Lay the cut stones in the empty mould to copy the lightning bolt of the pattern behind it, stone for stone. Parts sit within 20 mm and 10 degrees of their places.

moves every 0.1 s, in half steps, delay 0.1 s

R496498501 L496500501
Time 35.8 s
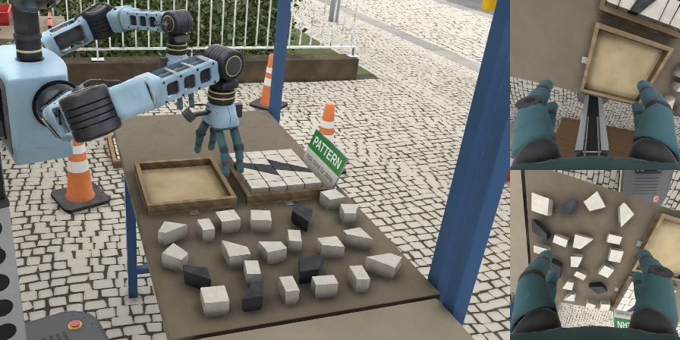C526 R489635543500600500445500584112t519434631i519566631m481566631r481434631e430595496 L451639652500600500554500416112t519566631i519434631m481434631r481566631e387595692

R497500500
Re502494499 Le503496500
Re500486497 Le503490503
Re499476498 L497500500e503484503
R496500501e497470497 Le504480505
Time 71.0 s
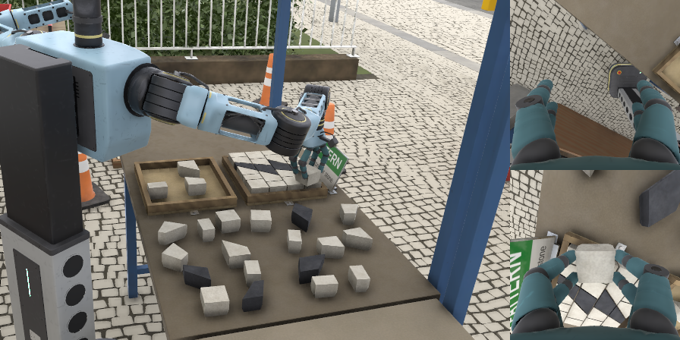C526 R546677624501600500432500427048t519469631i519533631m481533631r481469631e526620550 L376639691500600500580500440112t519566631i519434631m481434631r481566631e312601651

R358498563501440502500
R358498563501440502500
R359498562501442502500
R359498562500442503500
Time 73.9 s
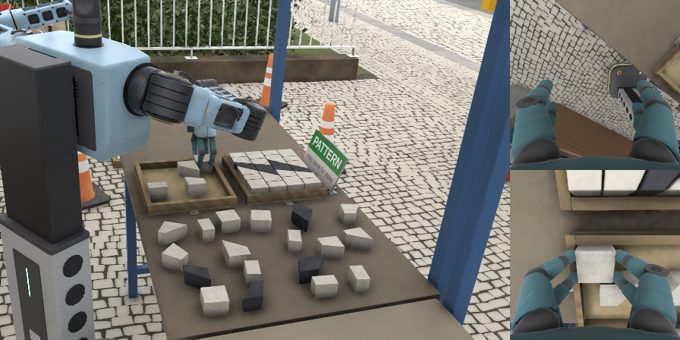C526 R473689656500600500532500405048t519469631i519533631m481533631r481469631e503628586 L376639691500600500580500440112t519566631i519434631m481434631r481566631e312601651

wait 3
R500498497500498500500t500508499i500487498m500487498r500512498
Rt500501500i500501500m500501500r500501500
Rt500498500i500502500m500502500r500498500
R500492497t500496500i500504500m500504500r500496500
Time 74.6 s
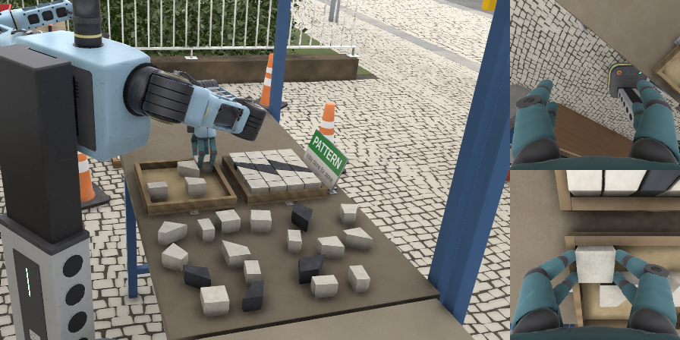C526 R473689656500600500532500405050t519468631i519535631m481534631r481468631e503628586 L376639691500600500580500440112t519566631i519434631m481434631r481566631e312601651

R499468496t500489500i500509500m500509500r500489500
R505446491t500478500i500522500m500522500r500478500
R533452462500512500500t500480500i500519500m500519500r500480500e534494466
R569474430500524500500i500512499m500512499
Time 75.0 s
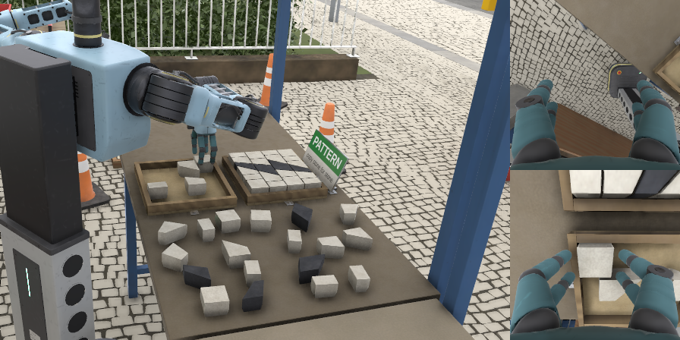C526 R473684656500600500532500405081t519451631i519549632m481548632r481453632e506626584 L376639691500600500580500440112t519566631i519434631m481434631r481566631e312601651

R594492404500532500500t500496500
R604500393498534501500i500501500
R602500392498534501500
R601500393498532501500
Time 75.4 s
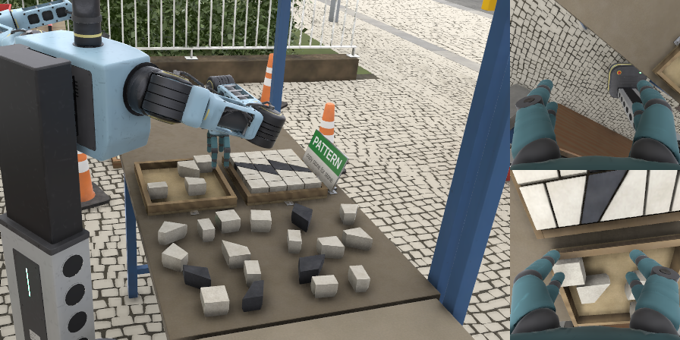C526 R490682641500600501514501401096t519444631i519556631m481556631r481444631e519627566 L376639691500600500580500440112t519566631i519434631m481434631r481566631e312601651

R601500393497532500500
R602500392497532500500
R602500392497534500500
R602500392499534498500
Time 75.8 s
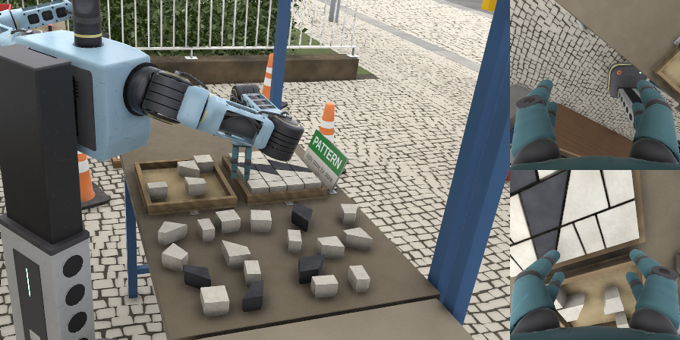C526 R508681623500600501495501400096t519444631i519556631m481556631r481444631e526624546 L376639691500600500580500440112t519566631i519434631m481434631r481566631e312601651

R602500392500534500500
R602502394500532500500
R602506394498532501500
R601512396497532500500
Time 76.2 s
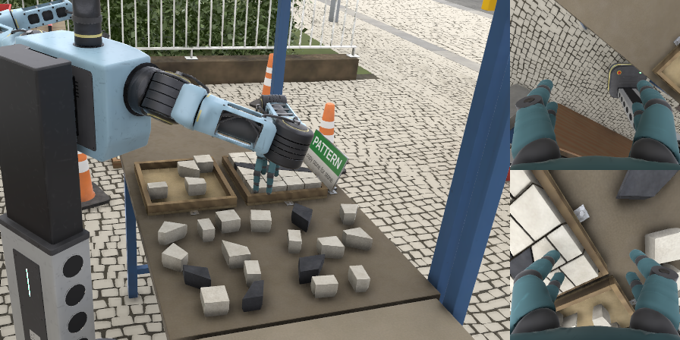C526 R526682605500600501475501403096t519444631i519556631m481556631r481444631e527618527 L376639691500600500580500440112t519566631i519434631m481434631r481566631e312601651

R599520394499534498500
R594526401499532498500
R566520429499522498500
R533510462
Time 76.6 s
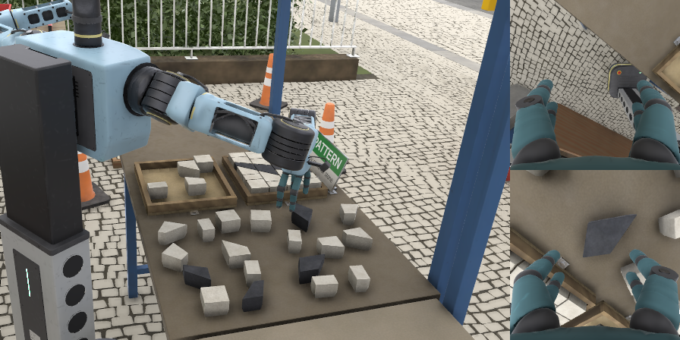C526 R544686589500600500456500410096t519444631i519556631m481556631r481444631e525613516 L376639691500600500580500440112t519566631i519434631m481434631r481566631e312601651

hold
R500498497
hold
hold
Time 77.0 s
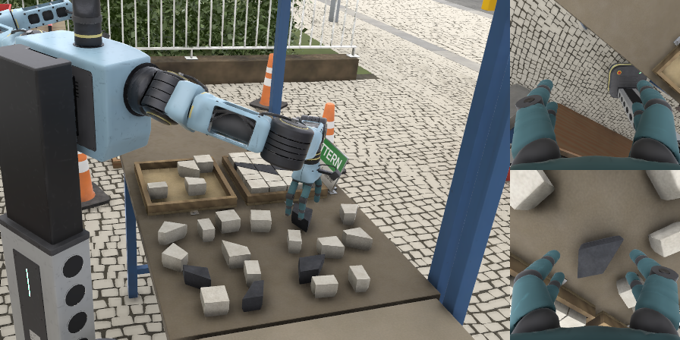C526 R547686586500600500454500411096t519444631i519556631m481556631r481444631e525613515 L376639691500600500580500440112t519566631i519434631m481434631r481566631e312601651

hold
hold
R498500501
hold
hold
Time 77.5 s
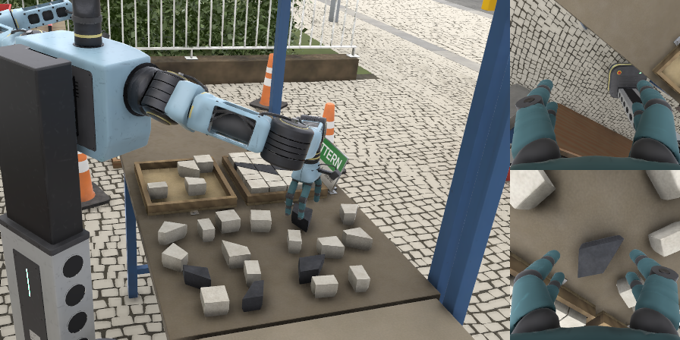C526 R546686586500600500454500411096t519444631i519556631m481556631r481444631e525613515 L376639691500600500580500440112t519566631i519434631m481434631r481566631e312601651

R499500498
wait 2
R499518498t500511500i500489500m500488500r500511500
R499534498m500487500
R499532498t500511500i500489500m500488500r500511500
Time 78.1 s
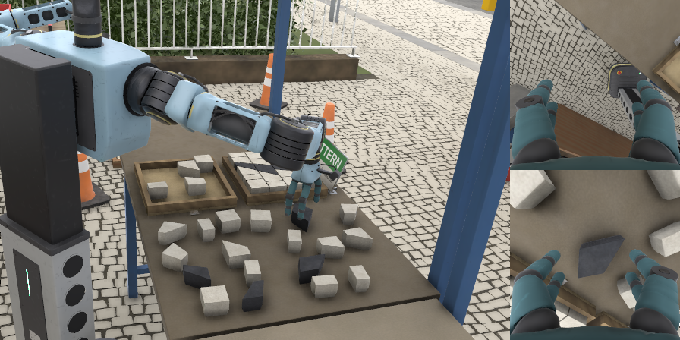C526 R546687586500600500454500411091t519447631i519554631m481554631r481446631e525613515 L376639691500600500580500440112t519566631i519434631m481434631r481566631e312601651

R497518500t500511500i500489500m500488500r500511500
Rt500511500i500489500m500488500r500511500
Rt500511500i500489500m500488500r500511500
Rt500511500i500502500m500490500r500511500
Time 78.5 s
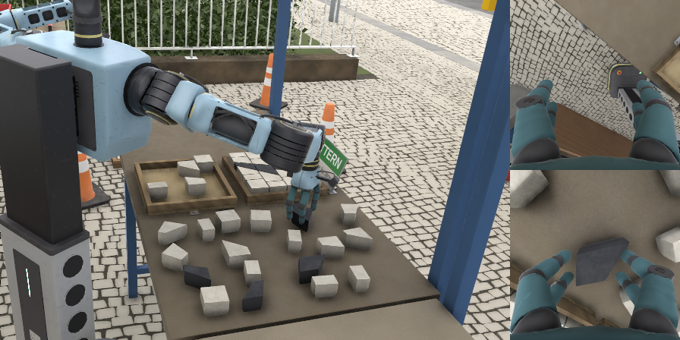C526 R546691586500600500454500411060t519464631i519540631m481536631r481462632e525614516 L376639691500600500580500440112t519566631i519434631m481434631r481566631e312601651

Rt500505500m500495500r500499500
Rt500501499i500497499m500499499r500501499
Rt500504498i500484498m500492498r500509498
Rt500511497i500477497m500483496r500519496
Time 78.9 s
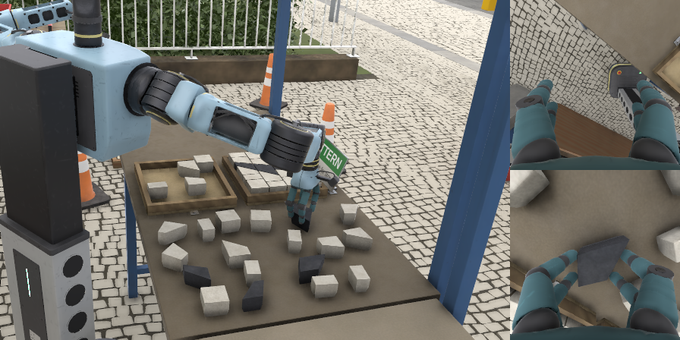C526 R546691586500600500454500411056t519469631i519541631m481530631r481465631e525614516 L376639691500600500580500440112t519566631i519434631m481434631r481566631e312601651

R499496498t500516496i500475495m500479494r500523494
R499486498i500476496m500483495r500520495
R496470498
R479442507m500483495
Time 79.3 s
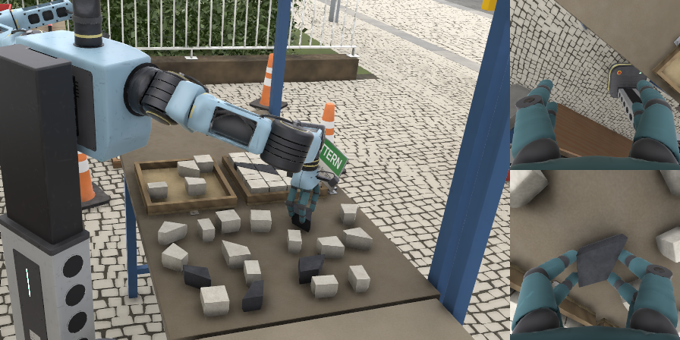C526 R546691586500600500454500411052t519470630i519538631m481525630r481469631e525614516 L376639691500600500580500440112t519566631i519434631m481434631r481566631e312601651

R454424517500498500500
R417426535500492500500
R386444548500486500500
R365468557500482500500
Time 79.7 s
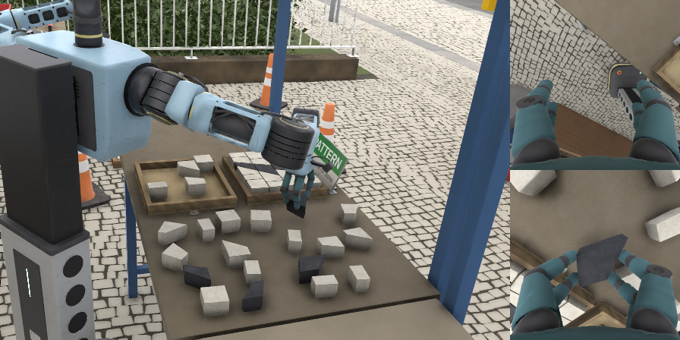C526 R537679590500600500456500410052t519470630i519538631m481525630r481469631e525612516 L376639691500600500580500440112t519566631i519434631m481434631r481566631e312601651

R358484561501482502500e513524557
R356494562501480502500
R356496562500480503500
R355498560498480501500
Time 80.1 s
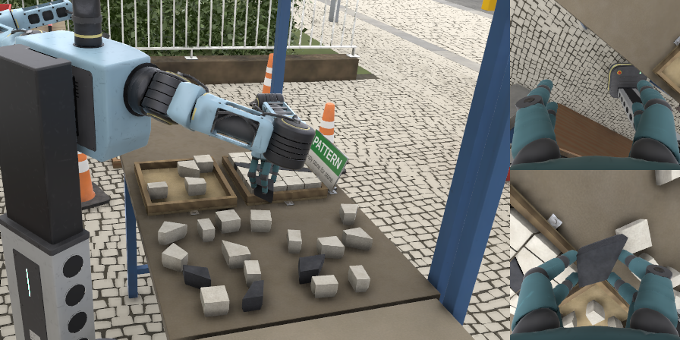C526 R513677600501600500467500406052t519470630i519538631m481525630r481469631e527618527 L376639691500600500580500440112t519566631i519434631m481434631r481566631e312601651

R355498560500480500500
R355498560501480502500
R357496559501480502500
R357498559501480502500
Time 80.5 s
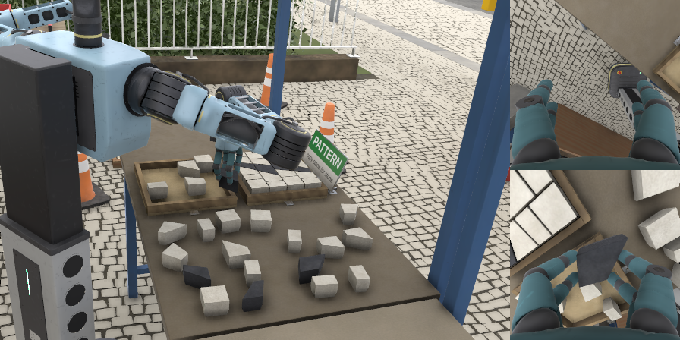C526 R487677610501600500478500402052t519470630i519538631m481525630r481469631e524626547 L376639691500600500580500440112t519566631i519434631m481434631r481566631e312601651

R357498559501480502500
R358498561501482502500
R367498556501482502500
R406498537
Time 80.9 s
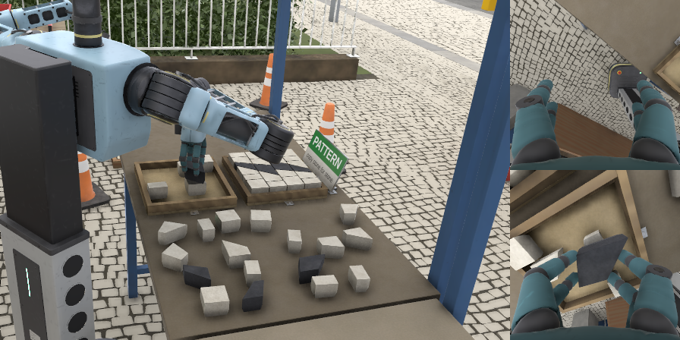C526 R465677619501600500489500401052t519470630i519538631m481525630r481469631e517632564 L376639691500600500580500440112t519566631i519434631m481434631r481566631e312601651

R452498517
R487498503501498502500
R500498497
hold
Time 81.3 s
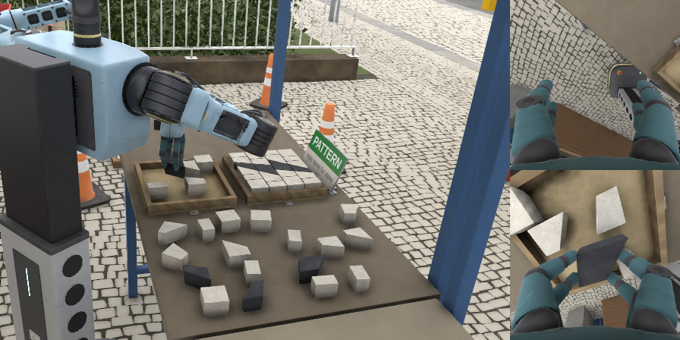C526 R453677624500600500494500400052t519470630i519538631m481525630r481469631e510633574 L376639691500600500580500440112t519566631i519434631m481434631r481566631e312601651

hold
hold
R502512496502496499500
R506528495502494499500
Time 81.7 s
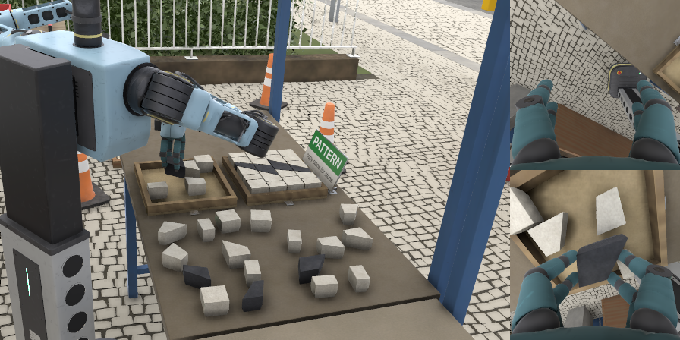C526 R453678624500600500494500400052t519470630i519538631m481525630r481469631e510633574 L376639691500600500580500440112t519566631i519434631m481434631r481566631e312601651

R506548495500494500500
R502556496
R500548497
R499532496
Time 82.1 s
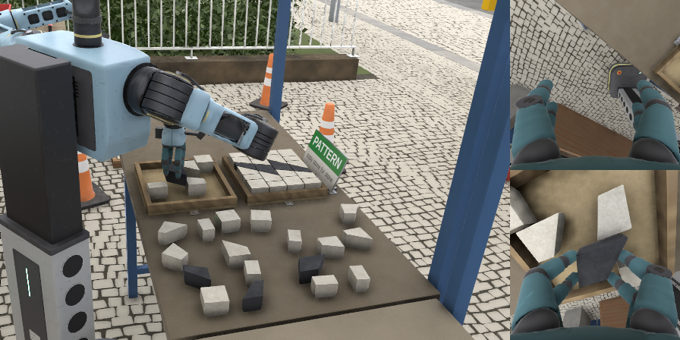C526 R454685624500600500497500400052t519470630i519538631m481525630r481469631e510635572 L376639691500600500580500440112t519566631i519434631m481434631r481566631e312601651

R500514497
hold
hold
hold
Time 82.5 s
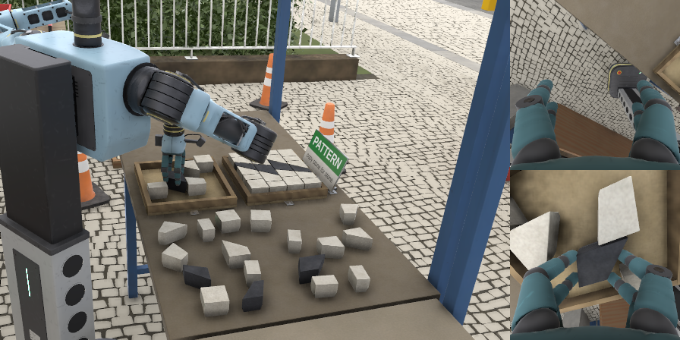C526 R454689624500600500497500400052t519470630i519538631m481525630r481469631e510637571 L376639691500600500580500440112t519566631i519434631m481434631r481566631e312601651

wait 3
R502496496
hold
Rt500514497m500482494
R500498497
hold
hold
R500498497500498500500t500507499i500488498m500491497r500510498
Rt500501500i500501500m500501500r500501500
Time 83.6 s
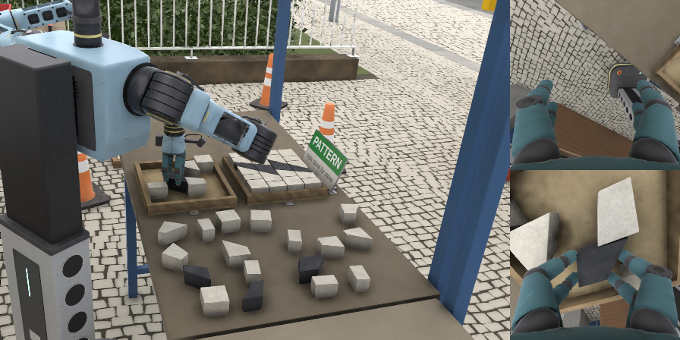C526 R454689623500600500497500400052t519470630i519538631m481525630r481469631e510637571 L376639691500600500580500440112t519566631i519434631m481434631r481566631e312601651

R500498497t500498500i500502500m500502500r500498500
Rt500496500i500504500m500504500r500496500
Rt500489500i500509500m500515500r500489500
R500494497t500486500i500512500m500518500r500487500
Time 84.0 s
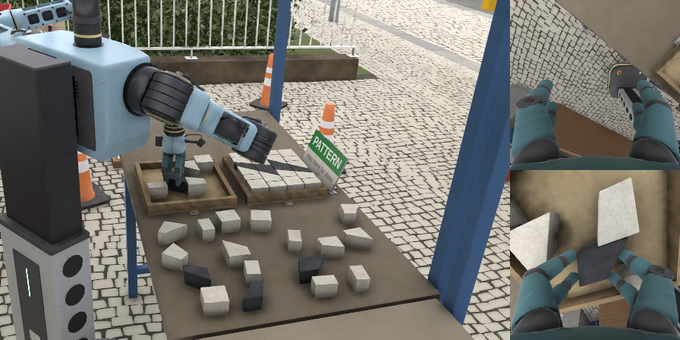C526 R454689623500600500498500400059t519466630i519541631m481529630r481466631e510637571 L376639691500600500580500440112t519566631i519434631m481434631r481566631e312601651

R500472497t500490500i500506500m500514500r500490500
R506448492i500499500m500511500
R542452466500512500500
R583472437500526500500m500503500
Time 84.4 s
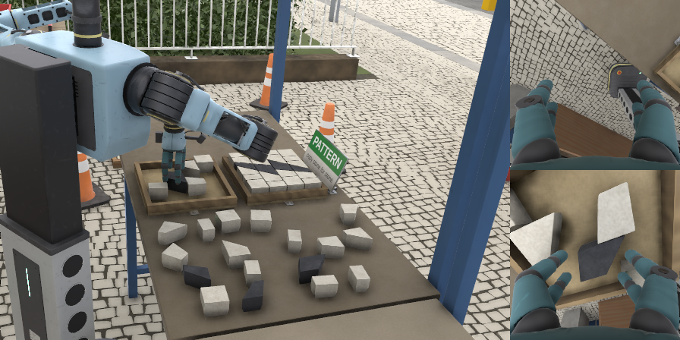C526 R455684623500600500498500400077t519455631i519548631m481545630r481455631e512634570 L376639691500600500580500440112t519566631i519434631m481434631r481566631e312601651

R612492415500536500500m500500501
R621500405500538500500
R621500402500538500500m500499500
R619500402499538498500m500499500
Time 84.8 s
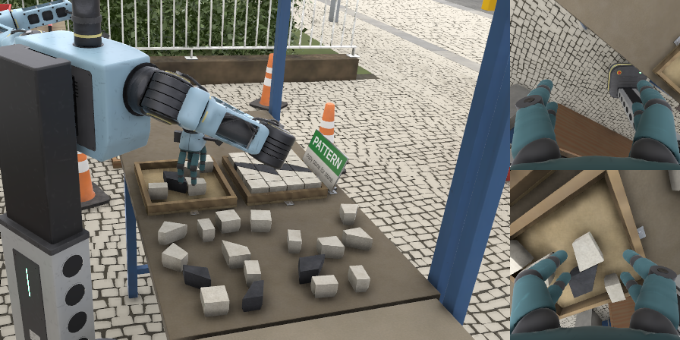C526 R471682612500600501481501402076t519455631i519546631m481547631r481455631e521631554 L376639691500600500580500440112t519566631i519434631m481434631r481566631e312601651

R619500402499538498500
R619500399497538500500
R619500399499536498500
R618500397499536498500
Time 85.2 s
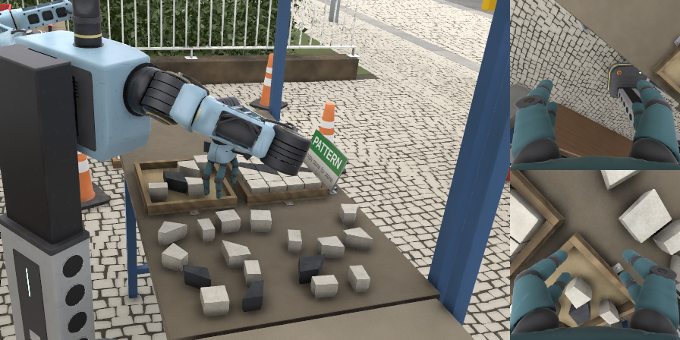C526 R495682594500600501456500410075t519455631i519546631m481546631r481455631e525618520 L376639691500600500580500440112t519566631i519434631m481434631r481566631e312601651

R615500397499536498500
R613498396500538500500
R612498394500538500500
R612498394499536498500
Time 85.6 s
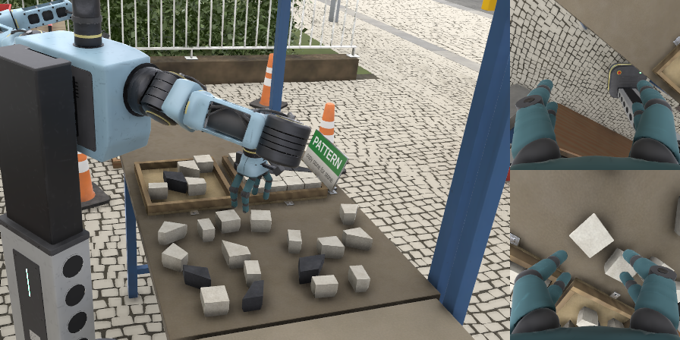C526 R516682576499600501437500422075t519455631i519546631m481546631r481455631e519602501 L376639691500600500580500440112t519566631i519434631m481434631r481566631e312601651

R609498394499536498500
R608498392499536498500e459456456
R607498391499538498500
R606498389499538498500
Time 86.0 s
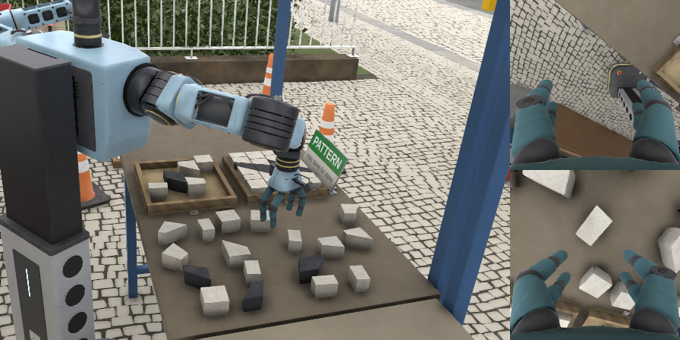C526 R536682559500600500422500438075t519455631i519546631m481546631r481454631e512593493 L376639691500600500580500440112t519566631i519434631m481434631r481566631e312601652

R604500388499538498500
R604500388499536498500
R603506386499536498500
R600512386499536498500
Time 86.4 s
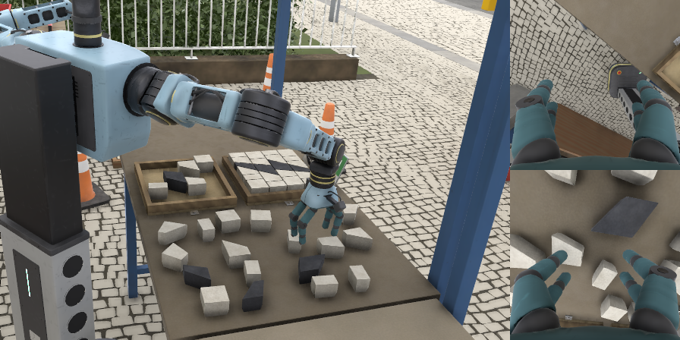C526 R555682540499600500410500457075t519454631i519546631m481546631r481454631e509590490 L376639691500600500580500440112t519566631i519434631m481434631r481566631e312601652

R599522384499536498500
R593526389499534498500
R564520424499524498500
R531510462
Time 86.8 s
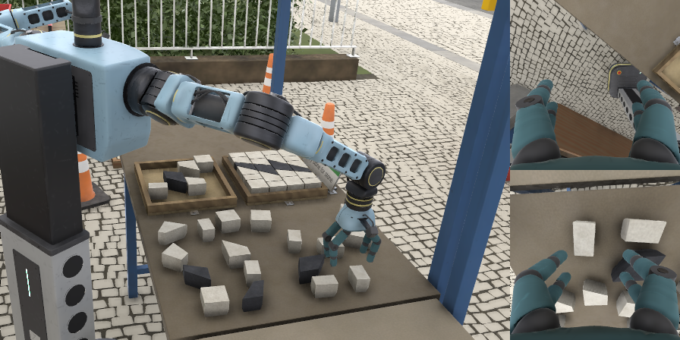C526 R571685523499600501403499475075t519454631i519546631m481546631r481454631e511593492 L376639691500600500580500440112t519566631i519434631m481434631r481566631e312601652

hold
hold
hold
hold
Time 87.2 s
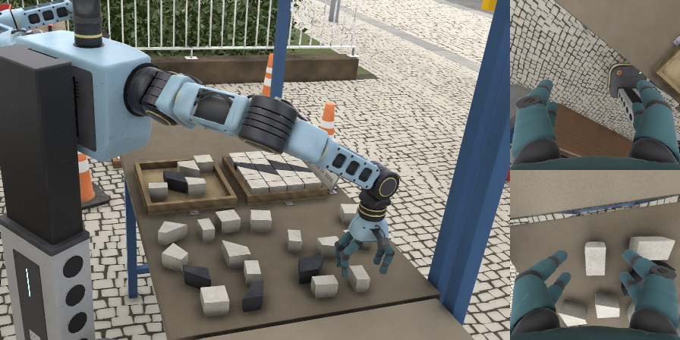C526 R575686518500600500402500480075t519454631i519546631m481546631r481454631e513595493 L376639691500600500580500440112t519566631i519434631m481434631r481566631e312601652

hold
hold
R497500503
hold
hold
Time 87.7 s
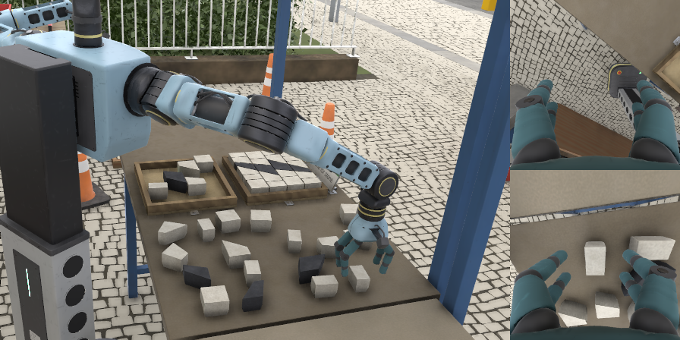C526 R575687518500600500402500480075t519454631i519546631m481546631r481454631e513595494 L376639691500600500580500440112t519566631i519434631m481434631r481566631e312601652

hold
hold
R497518497t500513500i500488500m500488500r500513500
R497534497
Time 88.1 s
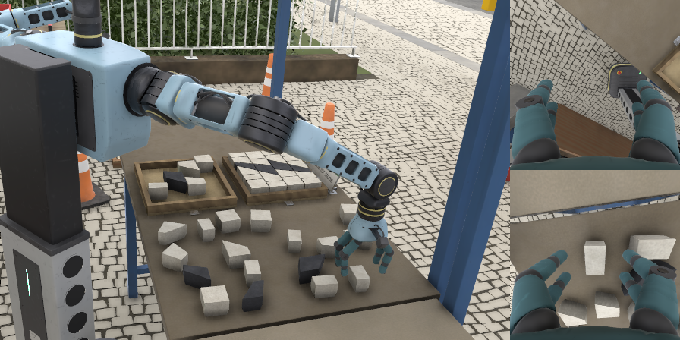C526 R575687518500600500402500480070t519457631i519544631m481544631r481457631e513595494 L376639691500600500580500440112t519566631i519434631m481434631r481566631e312601652

R497532497t500513500i500488500m500488500r500512500
Rt500512500i500488500m500488500r500512500
Rt500512500i500488500m500488500r500512500
Rt500511500i500488500m500488500r500512500
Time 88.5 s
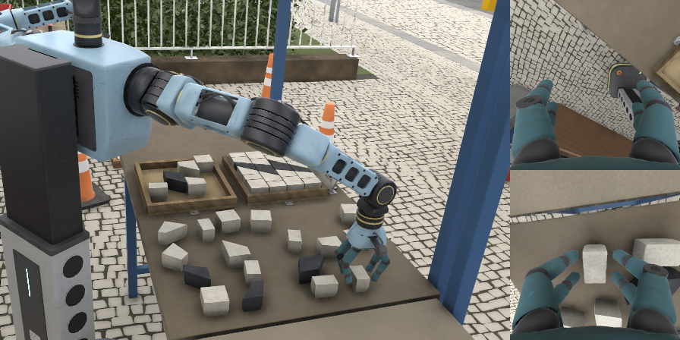C526 R575692518500600500402500480038t519475631i519529631m481529631r481472631e514596495 L376639691500600500580500440112t519566631i519434631m481434631r481566631e312601652

Rt500504500i500488500m500488500r500511500
Rt500498500i500494500m500495500r500505500
Rt500504499i500495498m500495498r500505498
R498498501t500511497i500487495m500488495r500514495
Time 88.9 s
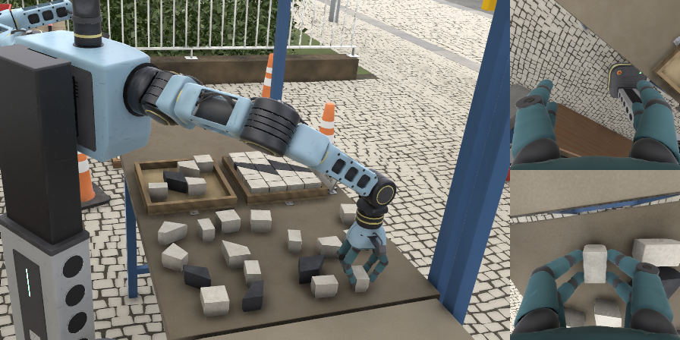C526 R575691518500600500402500480030t519477631i519523632m481523632r481477632e514596495 L376639691500600500580500440112t519566631i519434631m481434631r481566631e312601652

R500488500t500517494i500479491m500479491r500522491
R497470503i500477491m500478491r500523491
R483442511e476480478
R465424529500498500500
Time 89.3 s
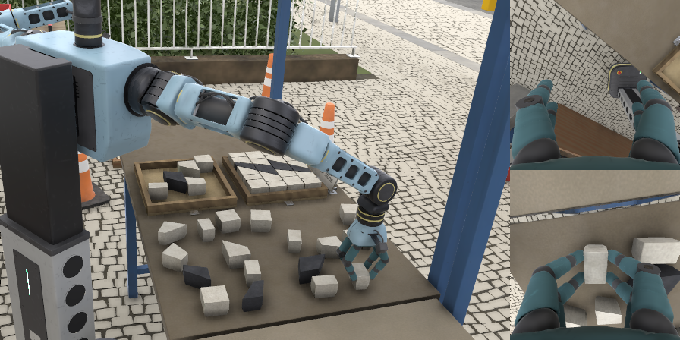C526 R575687519500600500402500480027t519480630i519523631m481522631r481479631e513595493 L376639691500600500580500440112t519566631i519434631m481434631r481566631e312601652

R439428558500486500500
R418446589500474500500
R403470606500464500500
R397486614501462502500
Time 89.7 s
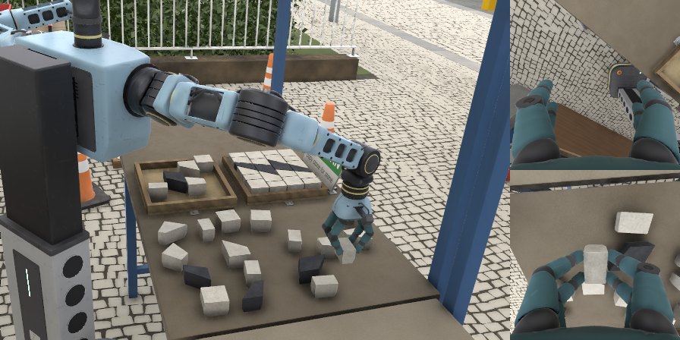C526 R564678529501600500404501471027t519480630i519523631m481522631r481479631e508590490 L376639691500600500580500440112t519566631i519434631m481434631r481566631e312601652

R394494614501460502500
R393498612501460502500
R392500611501460502500
R392498611501460502500
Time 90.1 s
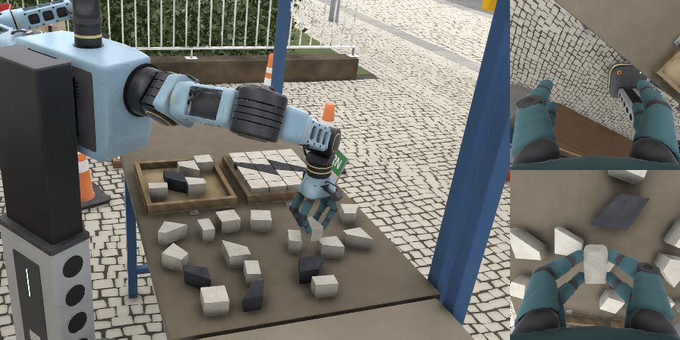C526 R544677551501600499415500447027t519480630i519523631m481522631r481479631e509589491 L376639691500600500580500440112t519566631i519434631m481434631r481566631e313601652

R392498611501460502500
R390498609501460502500
R390500609501460502500
R389498608501460502500
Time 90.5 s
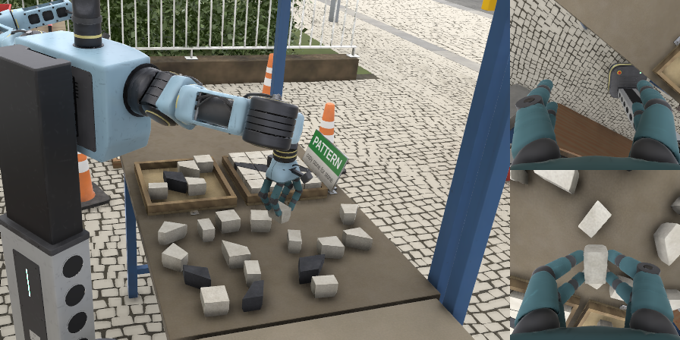C526 R524677570501600499430500428027t519480630i519523631m481522631r481479631e516598498 L376639691500600500580500440112t519566631i519434631m481434631r481566631e312601652

R391498606501460502500
R389498605501460502500e549584600
R388498603501460502500
R388498603503460500500
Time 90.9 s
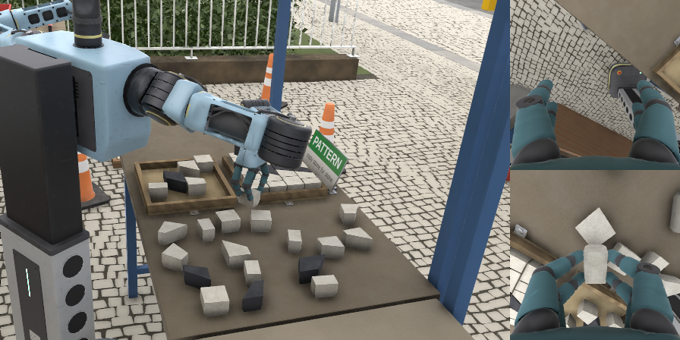C526 R505677588500600499450500414027t519480630i519523631m481522631r481479631e525613515 L376639691500600500580500440112t519566631i519434631m481434631r481566631e312601652

R387498602503460500500
R386498600501460502500
R384498599501460502500
R383498597501460502500
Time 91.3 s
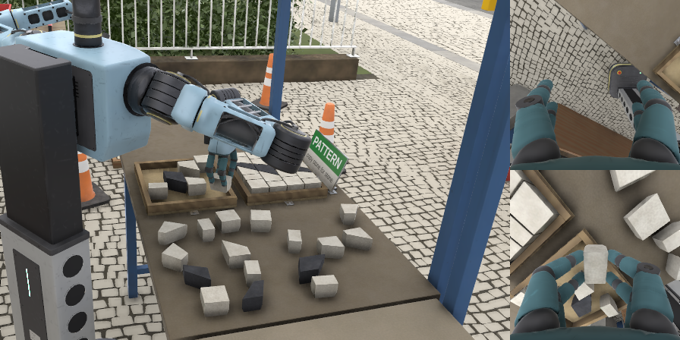C526 R484677605500600499472499404027t519480630i519523631m481522631r481479631e525626541 L376639691500600500580500440112t519566631i519434631m481434631r481566631e312601651

R383496597503460500500
R383496597503460500500
R382496595503462500500
R380498594501462502500
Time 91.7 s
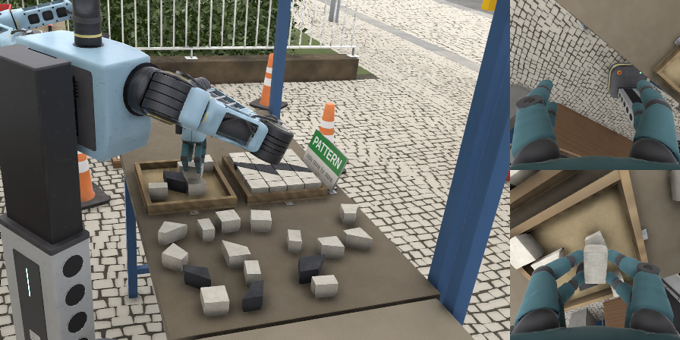C526 R466677620501600500493500400027t519480630i519523631m481522631r481479631e519631561 L376639691500600500580500440112t519566631i519434631m481434631r481566631e312601651

R380498594501460502500
R382500593501460502500
R381500591503460500500
R387500586503462500500
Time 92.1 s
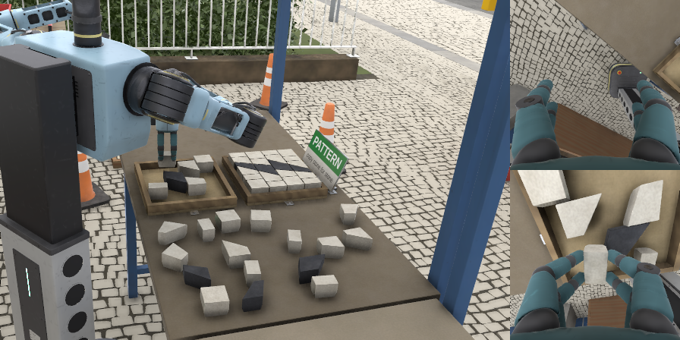C526 R442677638501600499520499402027t519480630i519523631m481522631r481479631e498631588 L376639691500600500580500440112t519566631i519434631m481434631r481566631e312601651

R421500558504474502500
R460498528
R489500506503496503500
hold
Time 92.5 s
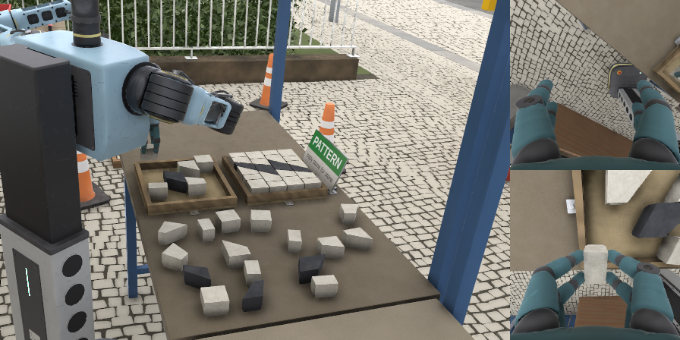C526 R432677646501600500531500405027t519480630i519523631m481522631r481479631e489629595 L375639691500600500580500440112t519566631i519434631m481434631r481566631e312601651

hold
R502514499501498502500
R504530499
R504548499500496500500
